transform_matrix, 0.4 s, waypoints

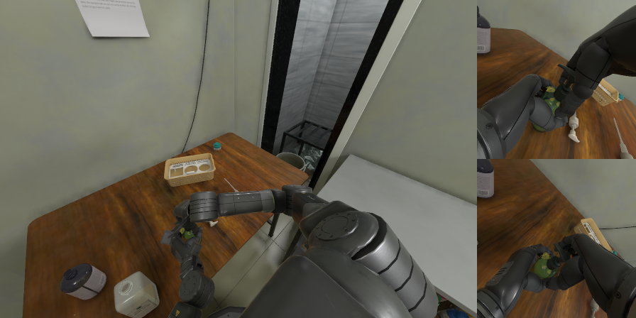R 402 -128 121, 0 -1 -100, 99 16 -1, 66, tips 16 6 125, 21 87 125, 4 87 125, -13 87 122, -27 89 109. L 410 -136 76, 57 -71 -42, -78 -62 -1, 44, tips 16 -14 124, 21 -72 125, 5 -75 126, -12 -78 121, -27 -88 110. Base. Head -42 38. Camera 65 -59 673, 57 -53 -63, -67 -74 1
right matrix: -0.156 0.988 -0.005 0.402 0.988 0.156 -0.007 -0.128 -0.006 -0.006 -1.000 0.121; gripper: 0.066; thumb: 0.016 0.006 0.125; index: 0.021 0.087 0.125; middle: 0.004 0.087 0.125; ring: -0.013 0.087 0.122; little: -0.027 0.089 0.109
left matrix: 0.256 -0.783 0.566 0.410 -0.331 -0.621 -0.710 -0.136 0.908 -0.006 -0.419 0.076; gripper: 0.044; thumb: 0.016 -0.014 0.124; index: 0.021 -0.072 0.125; middle: 0.005 -0.075 0.126; ring: -0.012 -0.078 0.121; little: -0.027 -0.088 0.110
base: 0.000 0.000 0.000
head: -0.732 0.664

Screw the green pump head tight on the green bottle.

right matrix: -0.828 0.561 -0.001 0.403 0.561 0.828 -0.004 -0.129 -0.001 -0.004 -1.000 0.121; thumb: 0.015 0.006 0.124; index: 0.022 0.088 0.125; little: -0.027 0.090 0.109
left matrix: 0.265 -0.782 0.564 0.411 -0.332 -0.623 -0.708 -0.136 0.905 0.000 -0.425 0.076; gripper: 0.030; thumb: 0.016 -0.043 0.118; index: 0.021 -0.055 0.121; middle: 0.004 -0.068 0.123; ring: -0.012 -0.073 0.121; little: -0.028 -0.089 0.109
